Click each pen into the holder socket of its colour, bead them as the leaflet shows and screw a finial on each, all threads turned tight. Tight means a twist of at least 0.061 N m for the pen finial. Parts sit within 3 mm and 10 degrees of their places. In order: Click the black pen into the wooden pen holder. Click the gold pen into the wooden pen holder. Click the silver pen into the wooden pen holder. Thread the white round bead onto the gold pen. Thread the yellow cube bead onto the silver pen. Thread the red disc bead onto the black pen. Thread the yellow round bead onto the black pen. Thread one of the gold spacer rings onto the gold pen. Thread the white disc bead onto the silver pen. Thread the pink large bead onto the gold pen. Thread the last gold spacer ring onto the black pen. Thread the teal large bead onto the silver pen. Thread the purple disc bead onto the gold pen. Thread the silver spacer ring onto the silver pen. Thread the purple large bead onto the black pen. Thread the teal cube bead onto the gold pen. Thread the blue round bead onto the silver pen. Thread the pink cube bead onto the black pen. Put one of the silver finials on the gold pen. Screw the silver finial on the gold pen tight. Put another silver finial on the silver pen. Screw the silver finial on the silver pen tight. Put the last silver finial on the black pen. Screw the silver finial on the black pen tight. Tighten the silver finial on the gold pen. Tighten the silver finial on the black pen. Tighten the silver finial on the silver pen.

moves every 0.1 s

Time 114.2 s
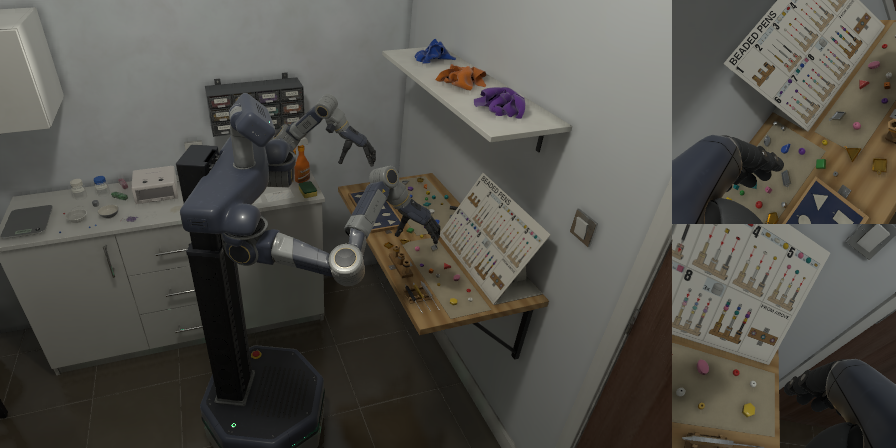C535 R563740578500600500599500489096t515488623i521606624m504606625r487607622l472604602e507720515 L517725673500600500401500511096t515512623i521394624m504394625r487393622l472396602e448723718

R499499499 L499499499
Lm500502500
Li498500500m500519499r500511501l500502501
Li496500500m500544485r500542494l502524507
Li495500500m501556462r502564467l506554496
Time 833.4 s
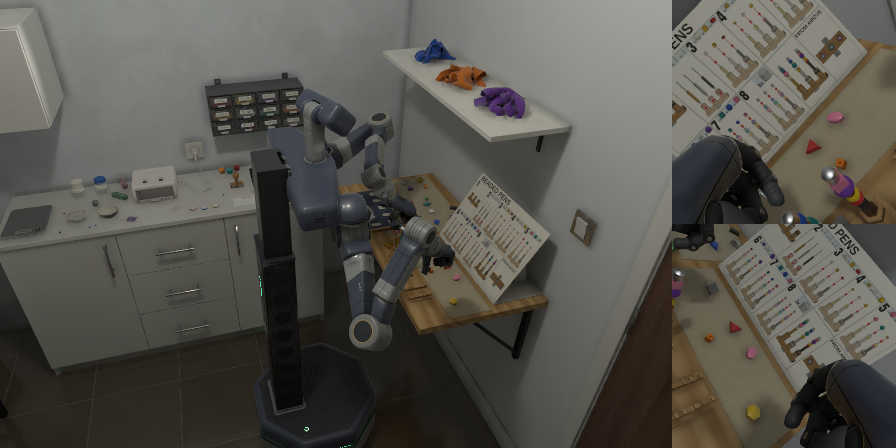C535 R573752549500600500569500573013t517527606i518566608m506543574r490540566l479539559e523756487 L559763616500600500400500496009t518470606i517435608m507457574r490460566l479461560e540699692

L499506501
L500504501
hold
hold
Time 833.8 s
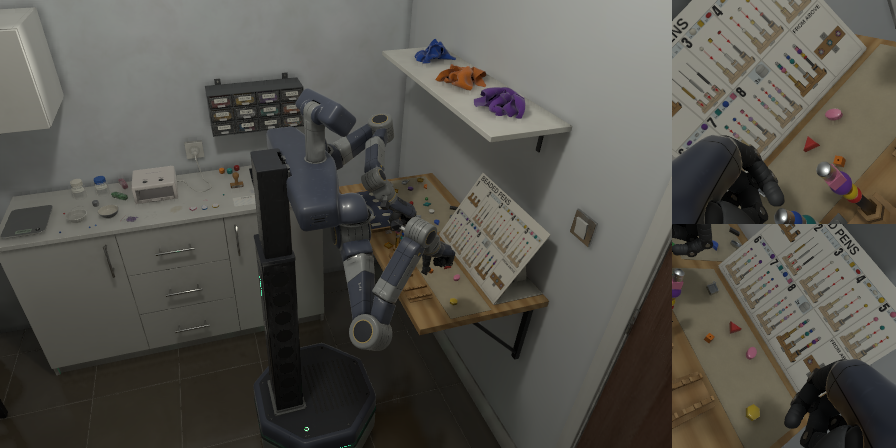C535 R573752549500600500569500573013t517527606i518566608m506543574r490540566l479539559e523756487 L559765616500600500400500496009t518470606i517435608m507457574r490460566l479461560e540700692

hold
Lt500495500i501505500
hold
Li501505500
Li500505500
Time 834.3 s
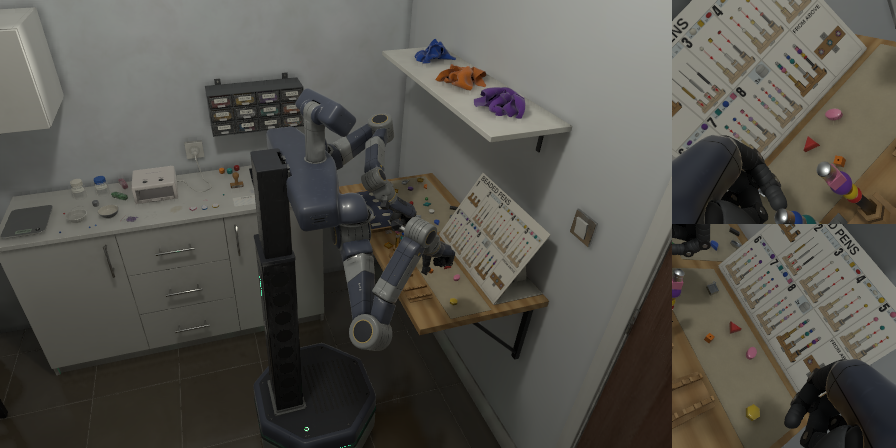C535 R573752549500600500569500573013t517527606i518566608m506543574r490540566l479539559e523756487 L559765616500600500400500496003t518466607i518440608m507457574r490460566l479461560e540700692

Lt500504500i500505500
Lt500503499i500501499
Lt500499498i500502498m500500499r500500499l500500499
Lt500495498i501504497m500500497r500500497l501500497
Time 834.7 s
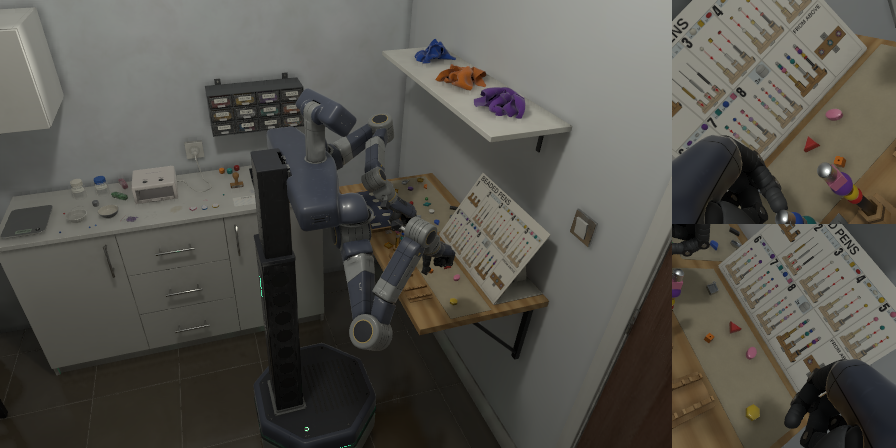C535 R573752549500600500569500573013t517527606i518566608m506543574r490540566l479539559e523756487 L559765616500600500400500496003t518467605i518442608m507456574r490460566l478461559e540700692

Lt500494498i501506497
Lt501495498m500500497r500500497l501499497
Lt501494498i501507497m500500497r500500497l501500497
Lm500500497r500500497
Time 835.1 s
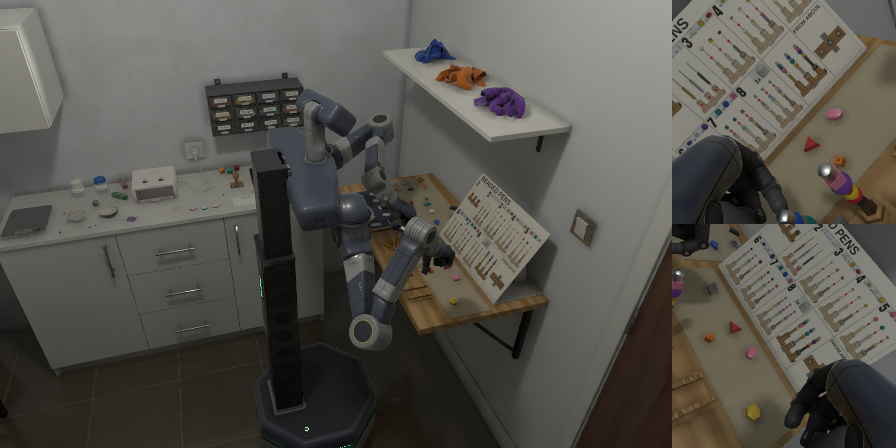C535 R573752549500600500569500573013t517527606i518566608m506543574r490540566l479539559e523756487 L559765616500600500400500496001t518465605i518443607m507456570r490460562l479461555e540700692

Lm500500497r500500497l500500498
Lm500500497r500500497l500500498
Lm500500497l500500498
hold
Lm500500497r499499498l500499499
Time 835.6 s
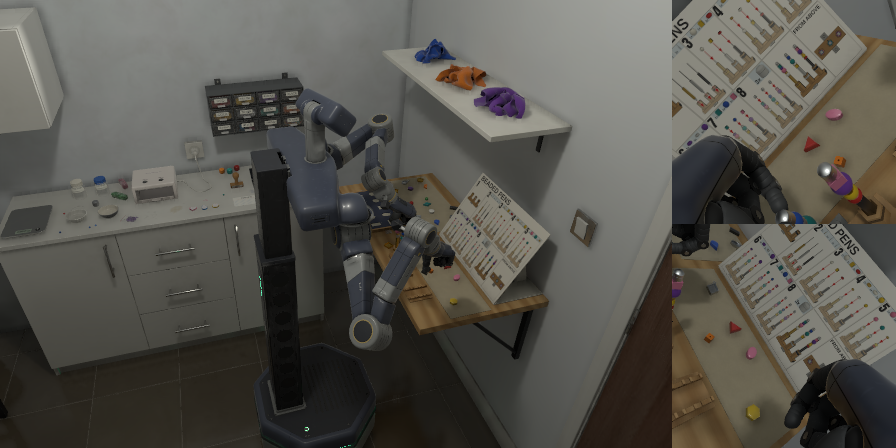C535 R573752549500600500569500573013t517527606i518566608m506543574r490540566l479539559e523756487 L559765616500600500400500496001t518465606i518443608m507456566r491460558l479461553e540700692

hold
hold
Lm500499499r500499499l500499499
hold
hold
Lm500499499r500498499l500499499
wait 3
Lt501495498i501504498m500500501r500501501l500500501
Lt500501500i500496500m500500502r500501502l500501502
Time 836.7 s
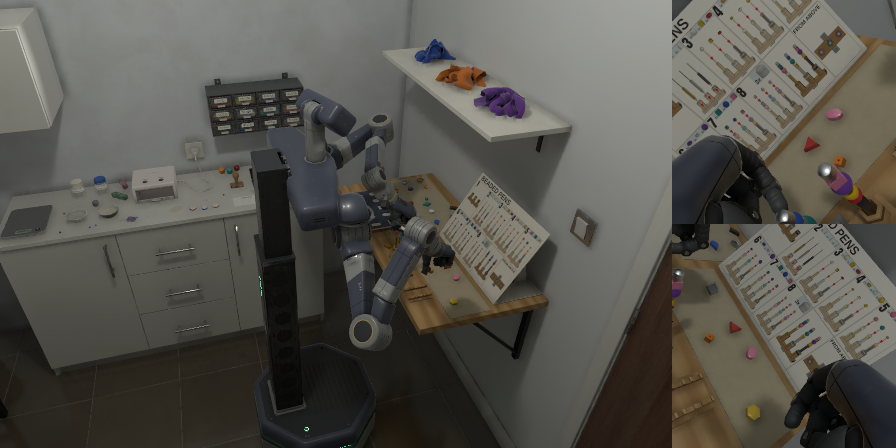C535 R573752549500600500569500573013t517527606i518566608m506543574r490540566l479539559e523756487 L559765616500600500400500496002t518465606i518443608m507455562r490457556l478458551e540700692

Lt500502500i500495500m500501503r500501503
Lt501502500l501501502
Lt501502500i499498500m500500503r500500502
Ll501500502
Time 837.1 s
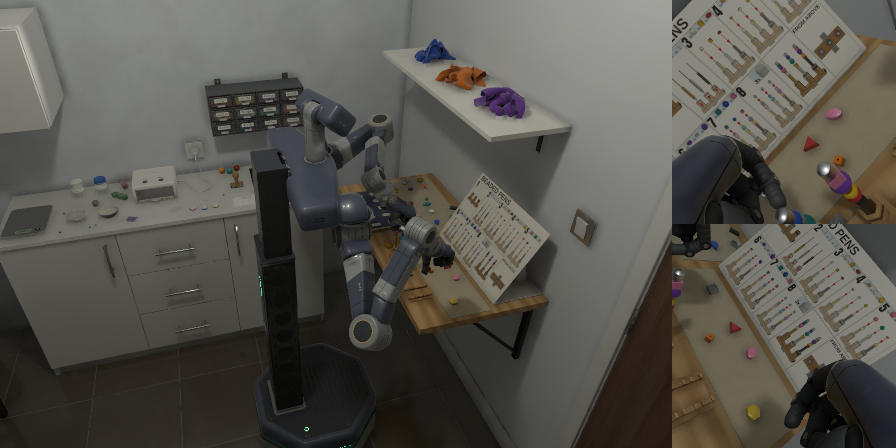C535 R573752549500600500569500573013t517527606i518566608m506543574r490540566l479539559e523756487 L559765616500600500400500496005t518467605i518438608m507455566r490458559l478459553e540700692

Lt501500500i500501500r500500502
Lt501497499i501504499m500500501
Lt500493498i501509498m500500501
Lt500490497i502511497
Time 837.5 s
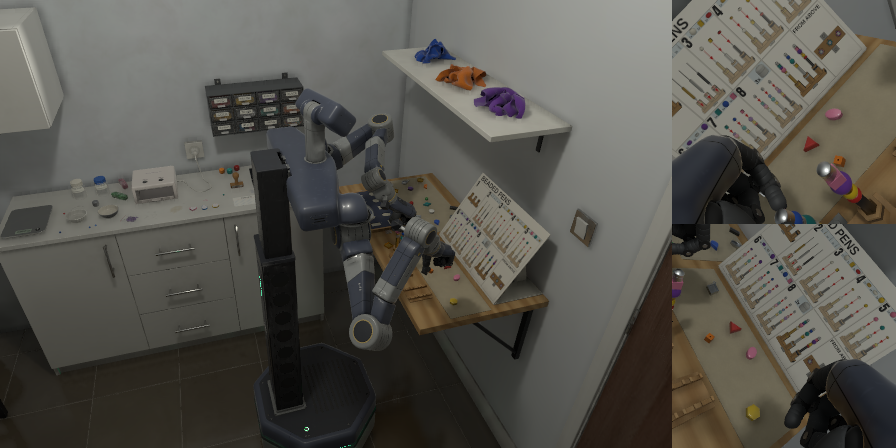C535 R573752549500600500569500573013t517527606i518566608m506543574r490540566l479539559e523756487 L559765616500600500400500496002t519465605i518441607m507455567r490458561l479459555e540700692

Lt498491497i501510497m500500501l500500501
Li502509496
Lr500500501
Lm500500501
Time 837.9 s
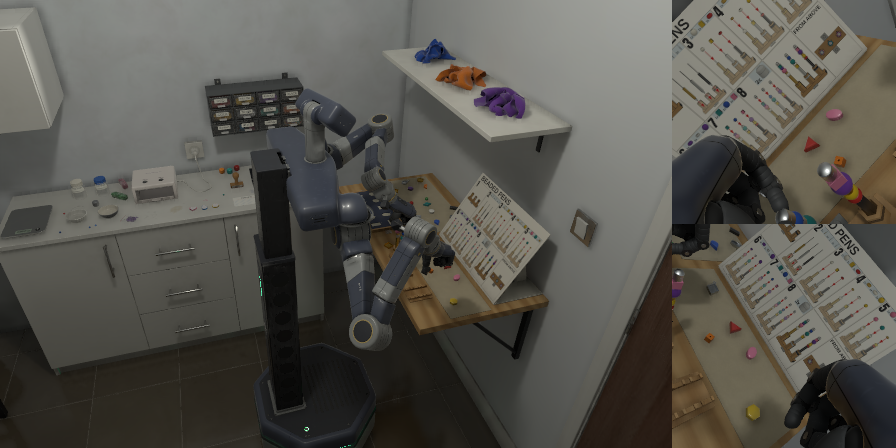C535 R573752549500600500569500573013t517527606i518566608m506543574r490540566l479539559e523756487 L559765616500600500400500496000t518464606i519442608m507455569r490458562l478459556e540700692

Lt499492496
Lt498491496i502510495
hold
Lt498491496
hold
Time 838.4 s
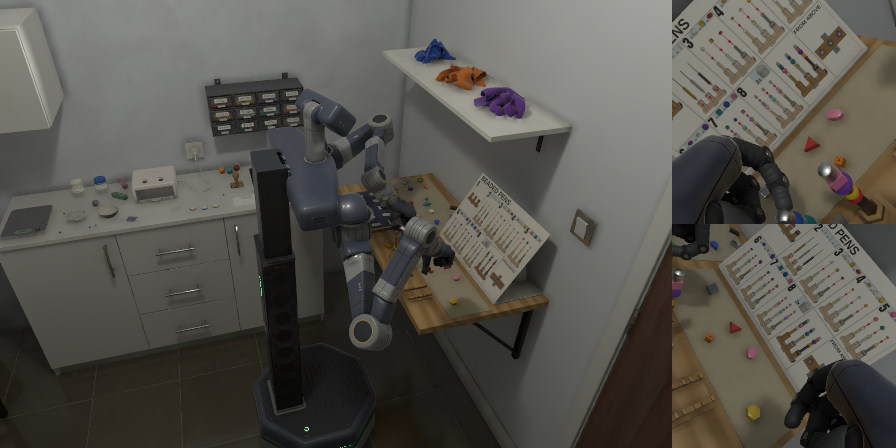C535 R573752549500600500569500573013t517527606i518566608m506543574r490540566l479539559e523756487 L559765616500600500400500496000t516464606i522443608m507455569r490458562l478459556e540700692

Lt496500499i501501499
Lt495501499i502498499
Lt496502499i503497499
Lt500502500i501497500
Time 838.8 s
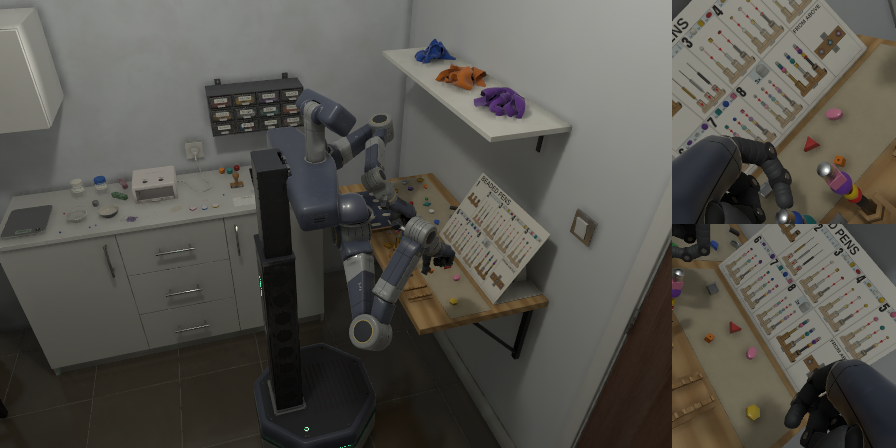C535 R573752549500600500569500573013t517527606i518566608m506543574r490540566l479539559e523756487 L559765616500600500400500496002t511465605i525441607m507455569r490458562l478459556e540700692

Lt503502500i497497500
Lt507502500i494498500
Lt507502500i494498500
Lt505499500i497502500
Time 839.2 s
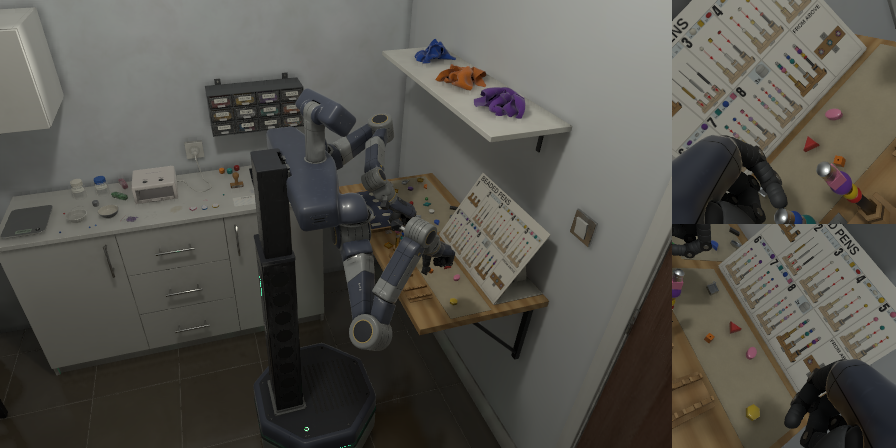C535 R573752549500600500569500573013t517527606i518566608m506543574r490540566l479539559e523756487 L559765616500600500400500496006t518468605i519438608m507455569r490458562l478459556e540700692

Lt502495499i500506499
Lt500491497i501511497
Lt498491497i501511496
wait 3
Lt499492496
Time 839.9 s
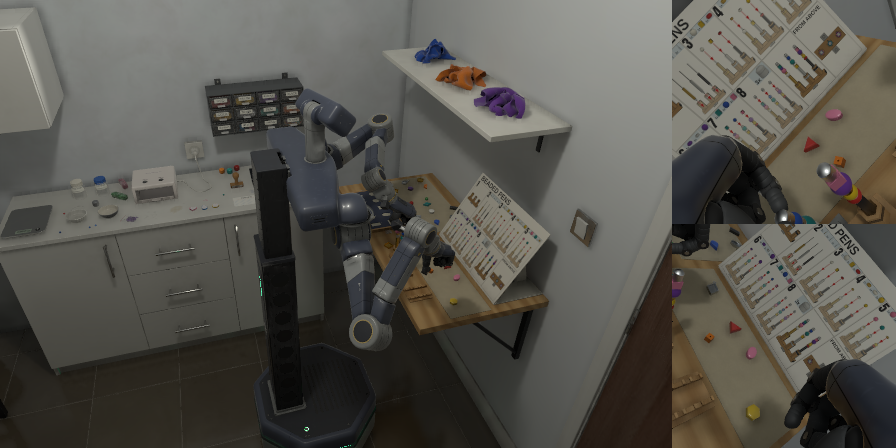C535 R573752549500600500569500573013t517527606i518566608m506543574r490540566l479539559e523756487 L559765616500600500400500496001t517464606i518442608m507455569r490458562l478459556e540700692

Li502509495
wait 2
Lt499492496
Lt499500500i502501500
Lt499501500i502498500
Lt498503500i502496500
Lt499502499
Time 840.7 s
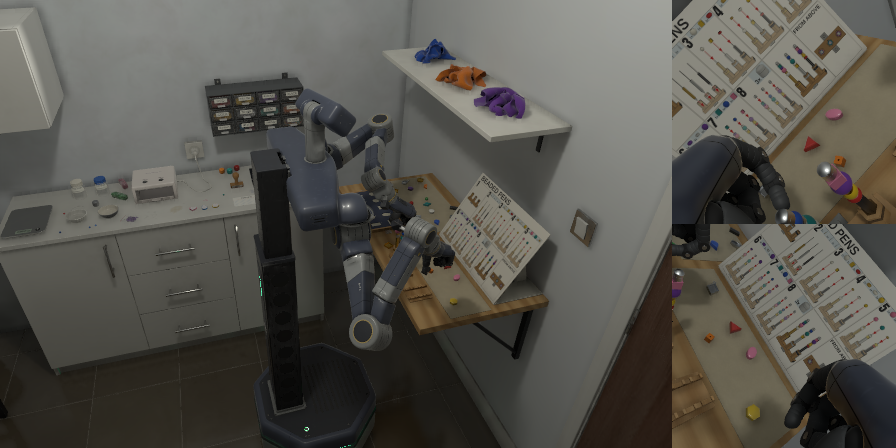C535 R573752549500600500569500573013t517527606i518566608m506543574r490540566l479539559e523756487 L559765616500600500400500496003t516466606i521440608m507455569r490458562l478459556e540700692

Lt501502500i499498500
Lt503501500i498499500
Lt503500500i497499499
Li498501500
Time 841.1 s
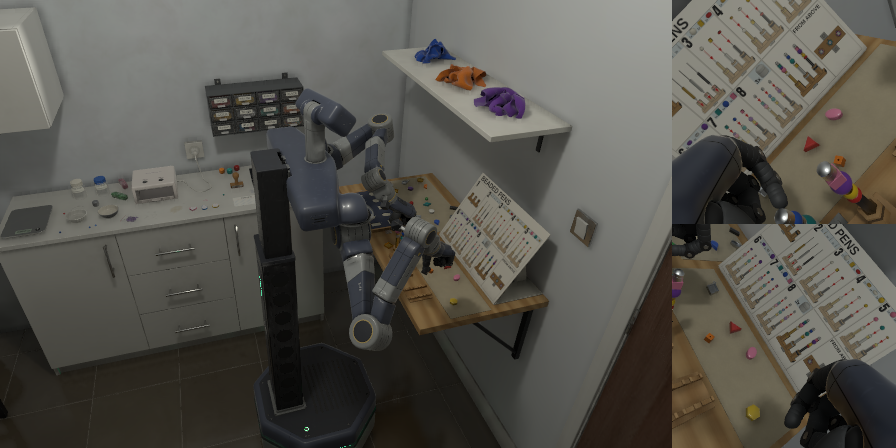C535 R573752549500600500569500573013t517527606i518566608m506543574r490540566l479539559e523756487 L559765616500600500400500496006t518468605i519438608m507455569r490458562l478459556e540700692

Lt501496499i499505499
Lt501493498i501510498
Lt501490497i502511496
Lt499492497i502509496
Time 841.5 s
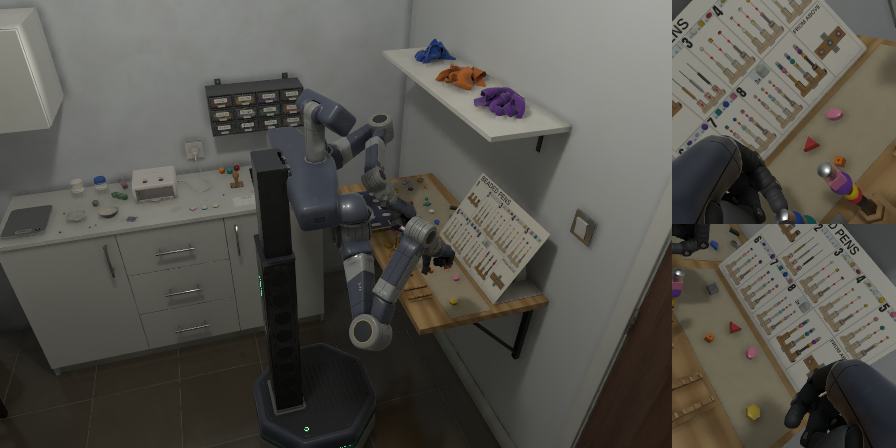C535 R573752549500600500569500573013t517527606i518566608m506543574r490540566l479539559e523756487 L559765616500600500400500496001t518464605i519442608m507455569r490458562l478459556e540700692

Li502509496
hold
hold
Lt499492496
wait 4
Lt499501500i500499499
Lt499502499i500496499
Lt499503500
Lt500502500i500497500
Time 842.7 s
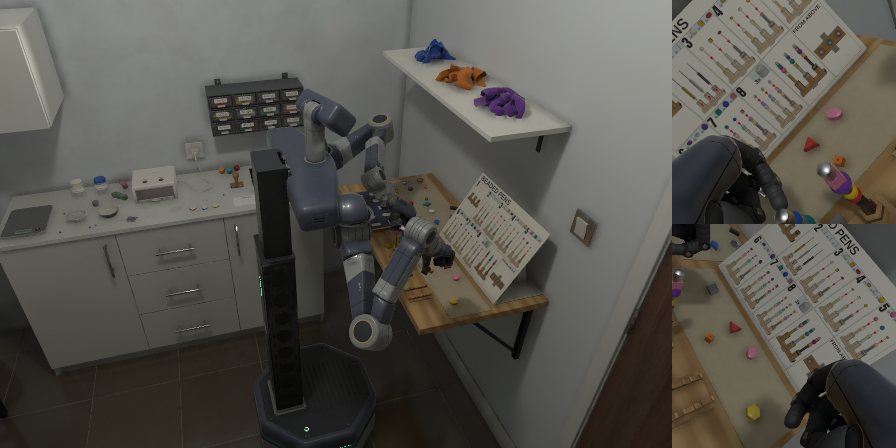C535 R573752549500600500569500573013t517527606i518566608m506543574r490540566l479539559e523756487 L559765616500600500400500496004t517466605i519439607m507455569r490458562l478459556e540700692

Lt501501500i499499500
Lt503501500
hold
Lt502498500i500503500
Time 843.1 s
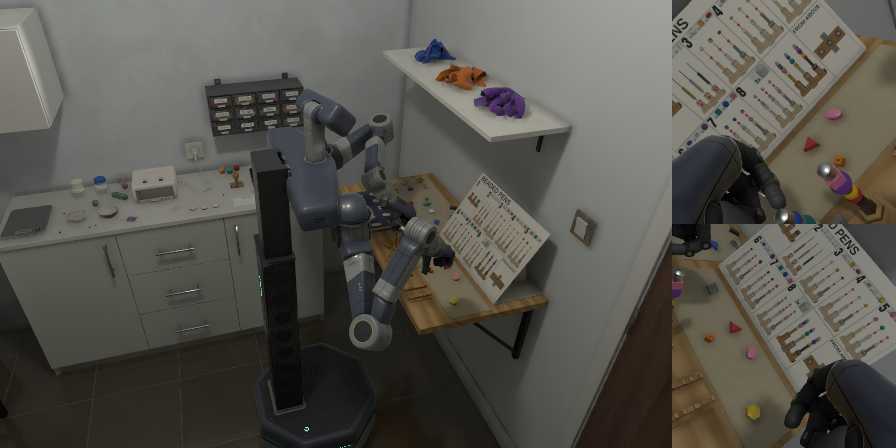C535 R573752549500600500569500573013t517527606i518566608m506543574r490540566l479539559e523756487 L559765616500600500400500496006t519468605i518438608m507455569r490458562l478459556e540700692

Lt500494498i501507498
Lt500490497i502511497
Lt498491497i502510496
hold
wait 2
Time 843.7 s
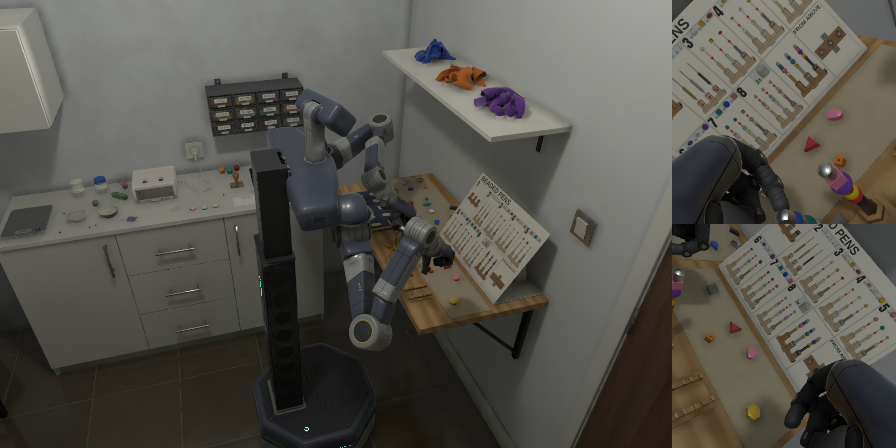C535 R573752549500600500569500573013t517527606i518566608m506543574r490540566l479539559e523756487 L559765616500600500400500496001t518464606i520442608m507455569r490458562l478459556e540700692

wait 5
Lt501492496i500508496
Lt500497498i499504498
Lt500501499i499498499
Lt500503500i500496500
